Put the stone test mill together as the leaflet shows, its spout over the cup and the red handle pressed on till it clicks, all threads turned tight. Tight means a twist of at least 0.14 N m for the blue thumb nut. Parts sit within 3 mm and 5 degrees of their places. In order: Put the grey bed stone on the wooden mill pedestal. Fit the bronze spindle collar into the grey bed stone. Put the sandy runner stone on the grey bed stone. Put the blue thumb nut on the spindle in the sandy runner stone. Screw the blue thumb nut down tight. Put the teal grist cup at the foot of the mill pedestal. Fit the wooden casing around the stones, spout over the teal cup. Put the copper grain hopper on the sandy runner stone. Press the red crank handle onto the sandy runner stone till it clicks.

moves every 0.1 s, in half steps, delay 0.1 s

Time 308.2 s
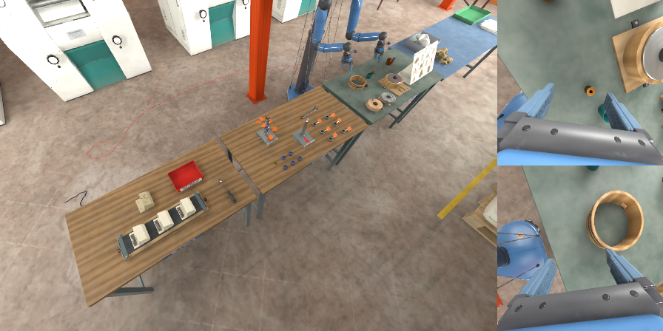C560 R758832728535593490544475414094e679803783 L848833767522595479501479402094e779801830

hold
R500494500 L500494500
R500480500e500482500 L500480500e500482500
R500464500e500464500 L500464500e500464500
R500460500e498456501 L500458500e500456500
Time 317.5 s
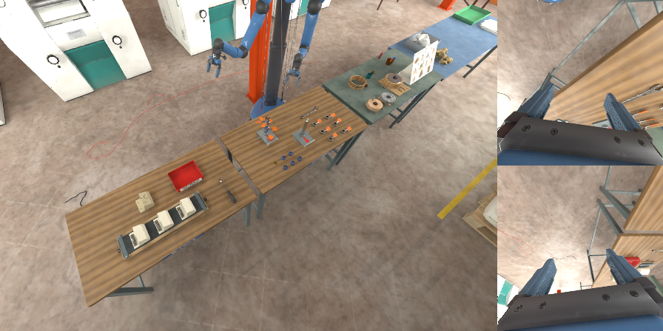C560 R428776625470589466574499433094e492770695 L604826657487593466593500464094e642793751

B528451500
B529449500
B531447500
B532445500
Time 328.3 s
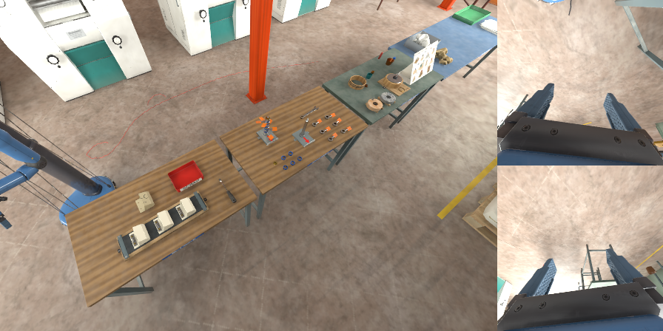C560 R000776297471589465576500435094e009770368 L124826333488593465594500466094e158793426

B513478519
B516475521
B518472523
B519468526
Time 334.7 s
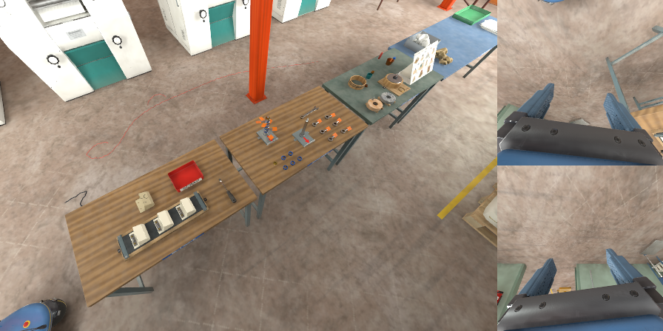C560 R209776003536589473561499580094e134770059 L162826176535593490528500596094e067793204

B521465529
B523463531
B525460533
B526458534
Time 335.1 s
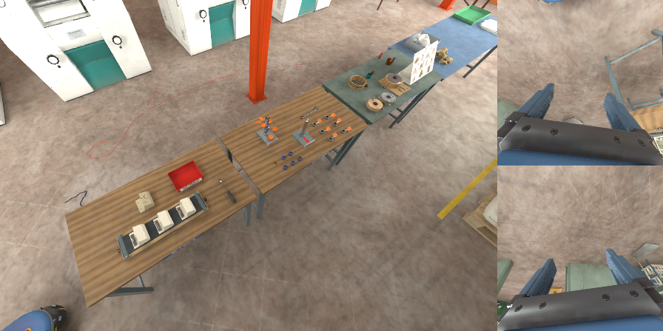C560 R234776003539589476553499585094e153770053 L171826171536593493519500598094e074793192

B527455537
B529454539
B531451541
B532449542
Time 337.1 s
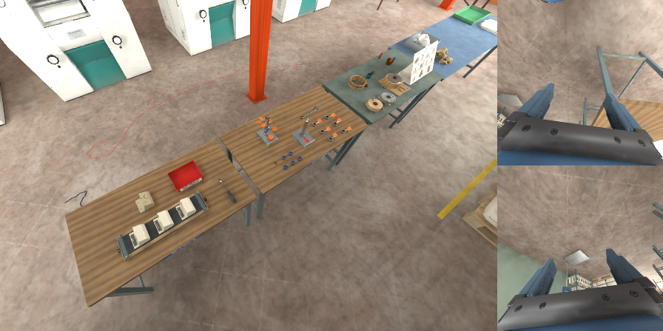C560 R410777083544589508483499598094e315770065 L251826166531593519449499586094e164793116

B539439550
B538440550
B537441549
B536442548
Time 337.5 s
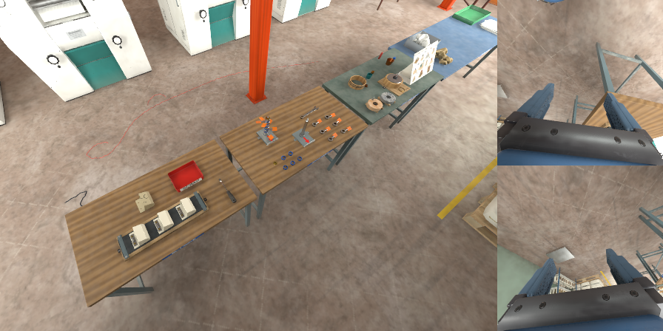C560 R438776115542589515467499595094e347770083 L268826172528593524436500577094e189793109

B535444547
B534445546
B534447545
B533449543
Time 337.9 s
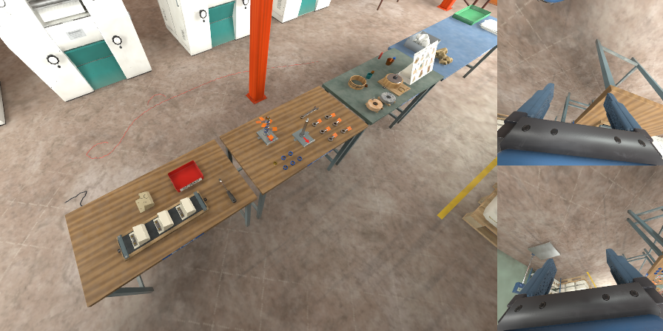C560 R458776148540589521454499589094e373770103 L282826180524593528425500567094e213793107

B531451541
B529452539
B527454538
B526457536
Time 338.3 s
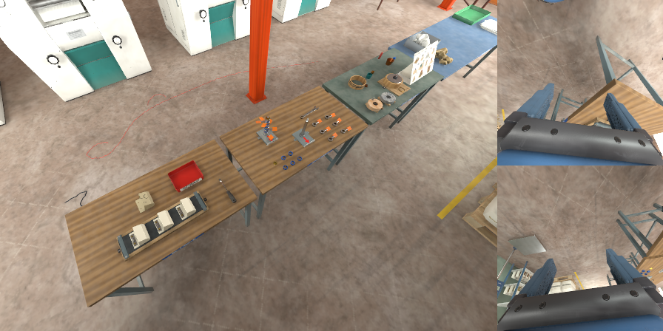C560 R472777180537589526443500582094e394770125 L293826189520593530418500557094e235793108

B525460533
B523463531
B521465529
B519468527
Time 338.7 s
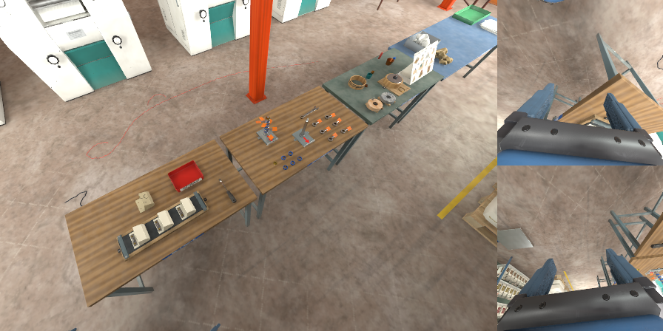C560 R480777206534589529435499576094e408770144 L301826197517593532412500548094e252793110

B518470524
B516473522
B514477519
B512480516
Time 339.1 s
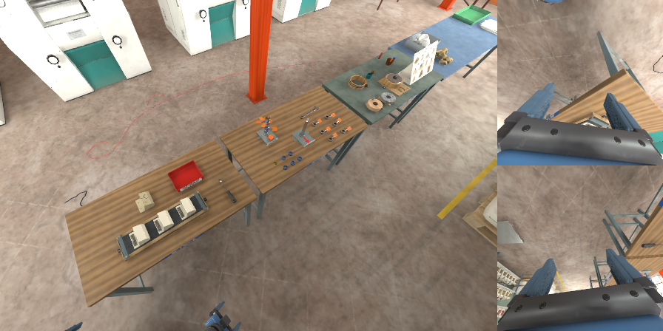C560 R484777225532589532430499571094e417770159 L306826203515593534409500541094e264793113

B510483514
B508486512
B506490509
B504493506
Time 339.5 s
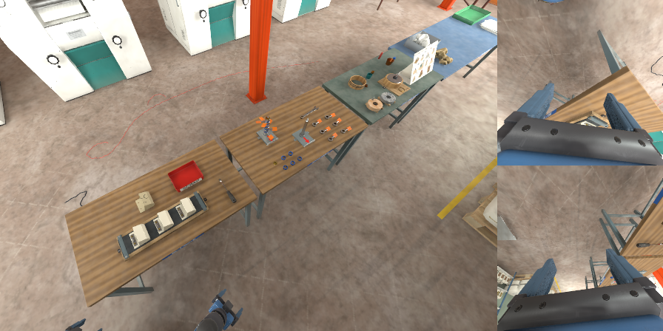C560 R485777236530589533427500568094e422770168 L309826207513593534407500538094e271793115

B502496503
hold
hold
hold
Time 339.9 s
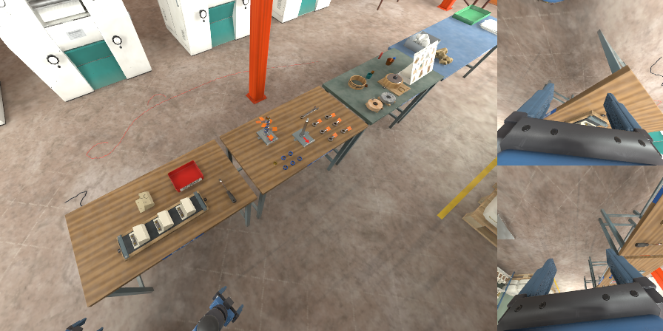C560 R486777238530589533426499568094e423770170 L309826208513593534407500537094e273793116

hold
hold
hold
hold
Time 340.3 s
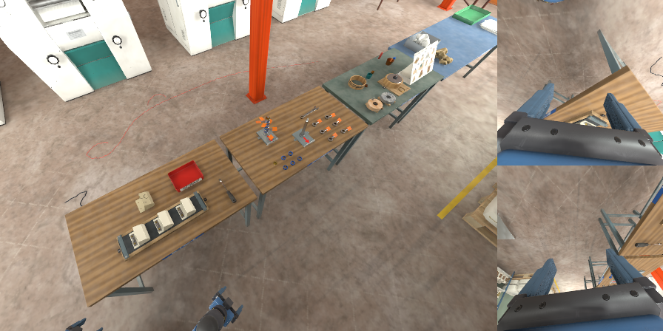C560 R485776238530589533426499568094e423770170 L309826208513593534407500537094e273793116

B502497500
B504494500
B506491500
B507488500
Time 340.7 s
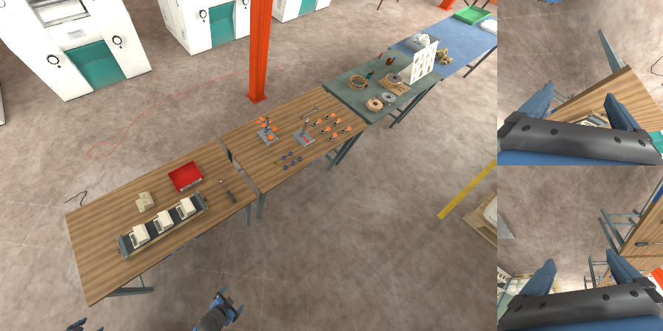C560 R487776239530589534426500568094e425770171 L310826208513593534407500537094e274793117

B509484500
B511481500
B513478500
B515475500
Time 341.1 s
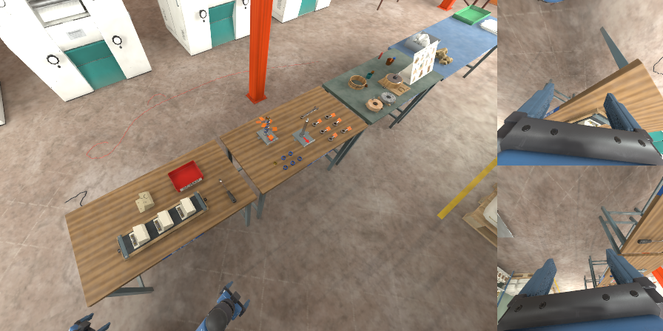C560 R494776244530589534426499568094e431770176 L318826213513593534407500537094e281793121

B517473501
B519470501
B521467500
B522464500
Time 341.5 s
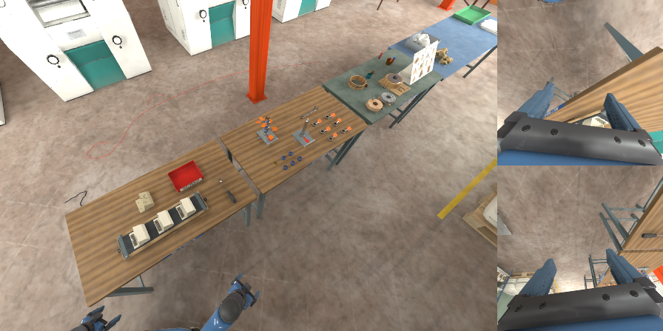C560 R506776253530589534426500568094e442770184 L330826222513593534407500537094e292793129

B523461500
B525459501
B527456501
B528454500
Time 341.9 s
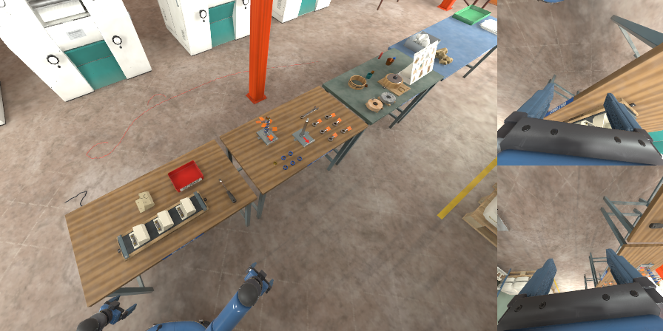C560 R523776265530589534426499567094e459770195 L347826234513593534407500537094e309793140

B529452500
B530451501
B531448501
B533446500
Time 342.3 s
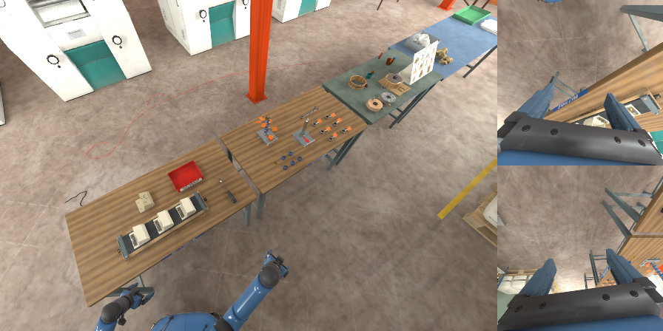C560 R543776280530589534426500567094e479770210 L367826248513593534407500537094e329793155

B534445500
B535443500
B535442501
B536441501
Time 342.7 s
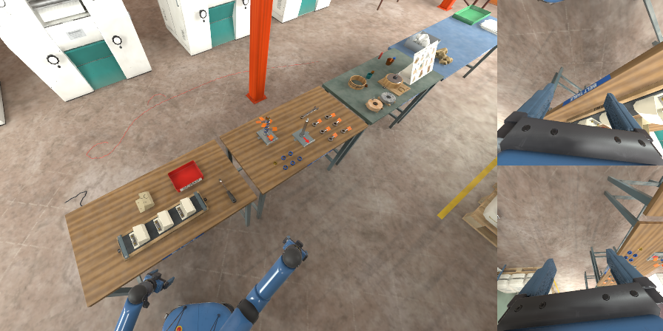C560 R567776297530589534426499567094e503770226 L391826265513593534407500536094e352793171

B537439501
B538438500
B538438500
B538437501
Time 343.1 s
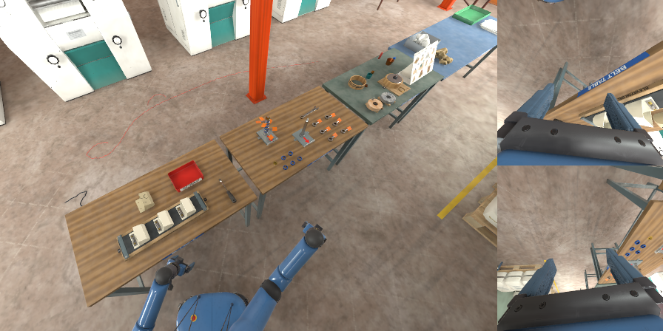C560 R596776318530589534426499567094e535770249 L420826286513593534407500536094e385793194

B538437501
B539437501
B539437500
B539436500
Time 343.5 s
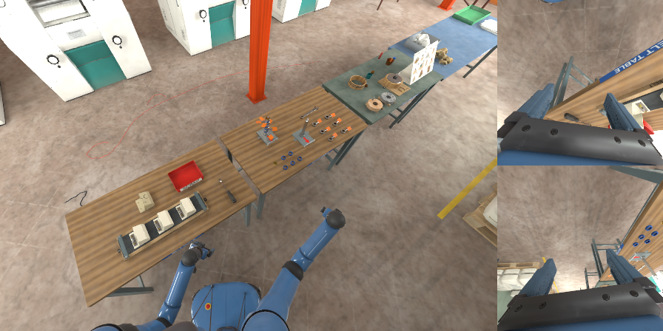C560 R620776335530589534426499567094e555770264 L444826302513593534407500536094e405793208

B539436501
B539437501
B538438500
B537438500
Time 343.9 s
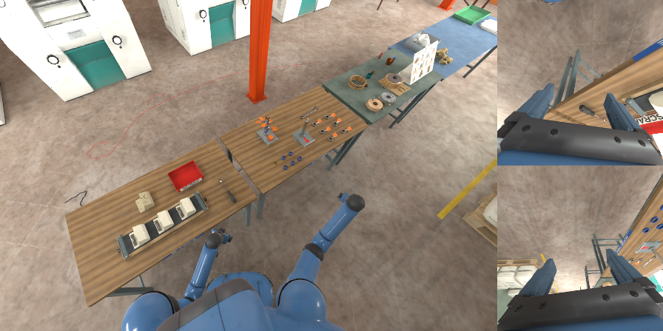C560 R647777354530589534426499567094e582770283 L471826322513593534407500536094e432793227

B537439501
B537440501
B536442501
B535442500
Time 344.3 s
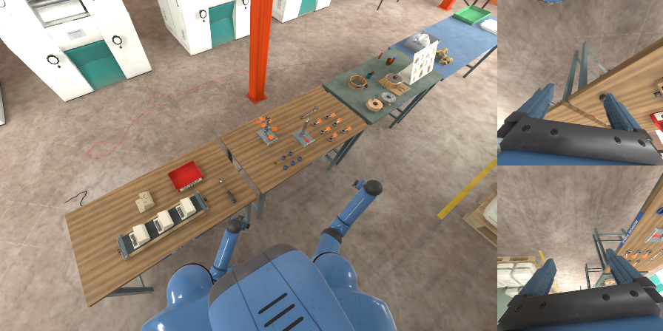C560 R672776373530589534426499567094e608770302 L496826340513593534407500536094e458793246

B534444500
B533445500
B532448501
B531449501
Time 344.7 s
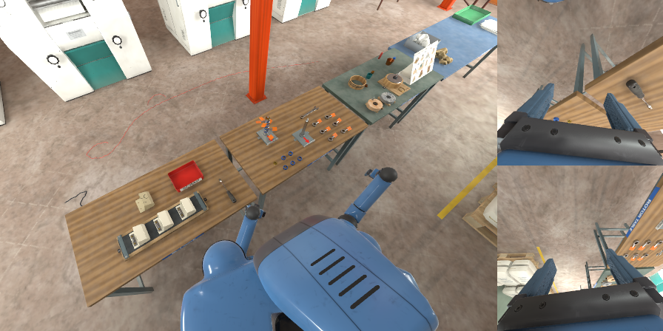C560 R696777390530589534426499567094e632770319 L520826357513593534407500536094e482793263

B530451501
B528453500
B527456500
B526458500
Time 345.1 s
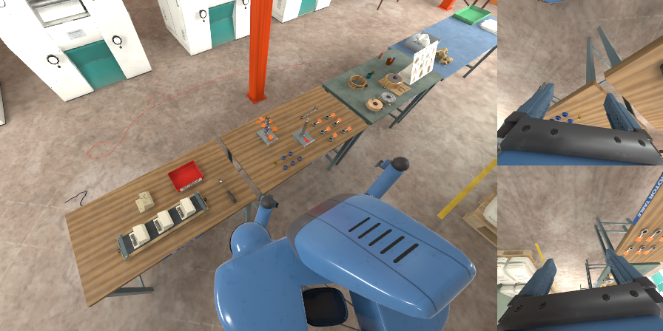C560 R716777405530589534425499567094e653770334 L540826372513593534407500536094e503793277

B524460501
B522463501
B521466500
B520469500
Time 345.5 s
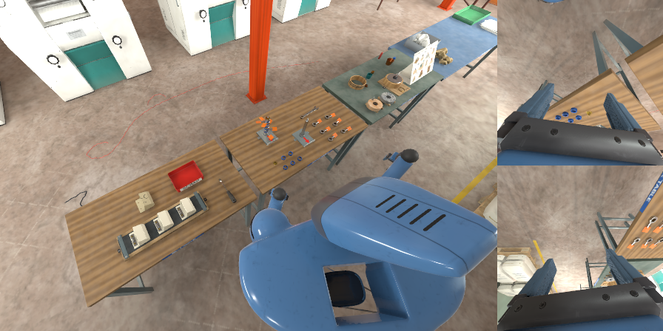C560 R732777417529589534425499566094e669770347 L557826383513593534406500535094e520793289

B518471500
B516474500
B514477500
B512480501
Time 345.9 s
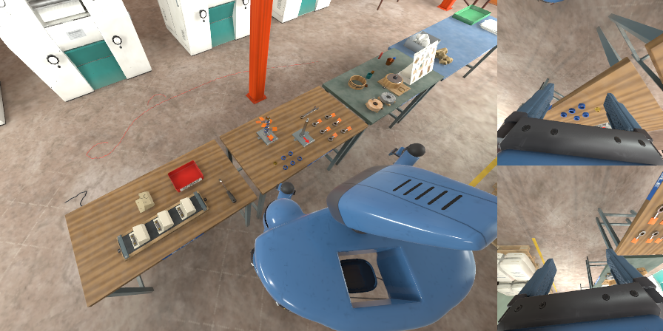C560 R744777426529589534425499566094e682770356 L568826392513593534406500535094e532793299

B510483500
B508486500
B506490500
B504493500
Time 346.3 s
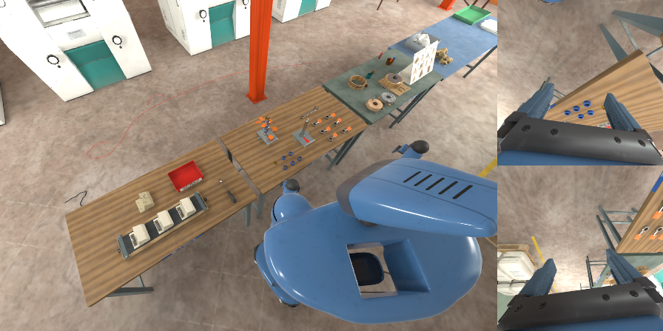C560 R751777431529589534425499566094e689770361 L575826397512593534406500535094e540793304

B503496500
hold
B501498500
B503494500
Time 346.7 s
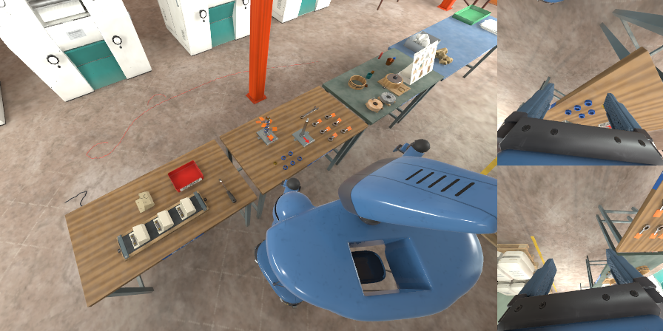C560 R752776432529589534425499566094e691770363 L576826398513593534406500535094e542793305

B505490500
B507487500
B509485500
B512481500
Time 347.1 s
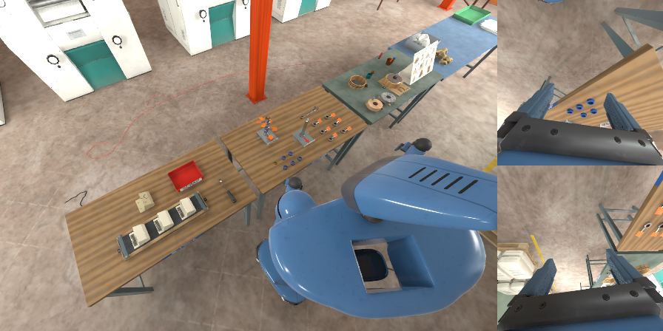C560 R757776435530589534425499566094e696770366 L581826401513593535406500535094e547793309

B513478500
B515476500
B516473500
B518470500
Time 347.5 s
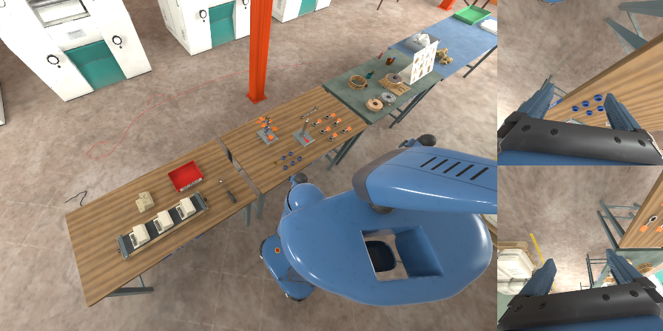C560 R766776441530589534425500566094e703770371 L590826407513593535406500535094e554793314

B519467500
B521464500
B523461500
B525458500
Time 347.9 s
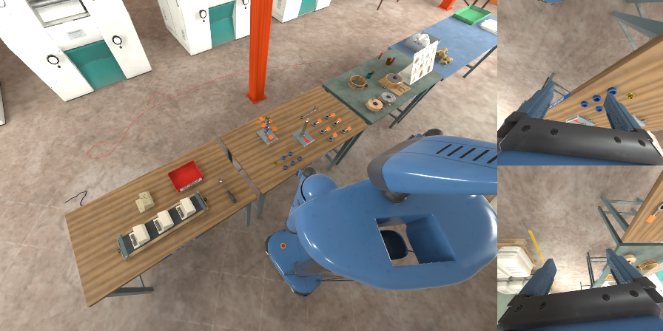C560 R780776451530589534425499566094e717770381 L604826417513593535406500535094e568793323

B526456499
B527454500
B528453500
B530450500
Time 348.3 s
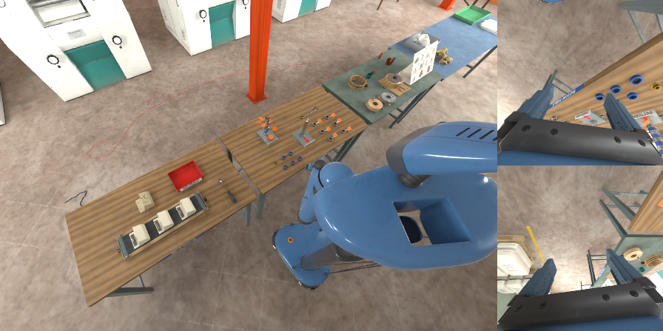C560 R799776464530589534425499566094e736770394 L623826431513593534406500535094e586793337

B531448499
B532446500
B533444500
B534442500
